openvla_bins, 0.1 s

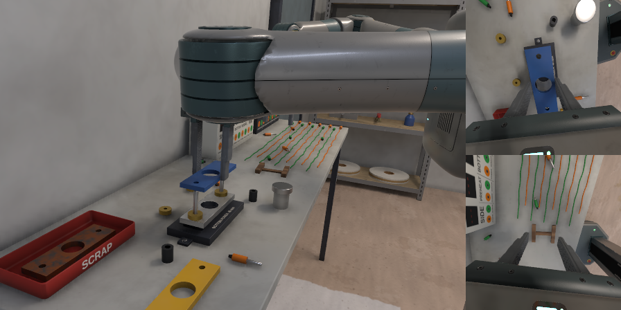R 146 -114 1171, -5 95 29, 93 16 -34, 72. L -49 36 803, -6 96 29, 93 16 -34, 56. Base. Camera 1194, 6 -95 -29

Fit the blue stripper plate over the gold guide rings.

128 128 128 128 128 128 143 128 133 130 128 128 128 91 128 128 128
